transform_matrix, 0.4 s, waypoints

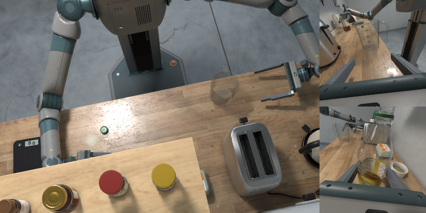R 722 -177 116, 12 92 -37, 99 -13 0, 84. L 474 496 55, -8 -92 -37, -100 9 0, 128. Camera 976 14 1409, -35 1 -94, 19 98 -6
right matrix: 0.049 0.992 0.119 0.722 0.363 -0.128 0.923 -0.177 0.930 -0.002 -0.366 0.116; gripper: 0.084
left matrix: -0.031 -0.996 -0.082 0.474 -0.372 0.088 -0.924 0.496 0.928 0.002 -0.373 0.055; gripper: 0.128

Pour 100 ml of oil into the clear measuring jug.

right matrix: 0.050 0.992 0.119 0.719 0.364 -0.129 0.923 -0.173 0.930 -0.003 -0.367 0.122; gripper: 0.074
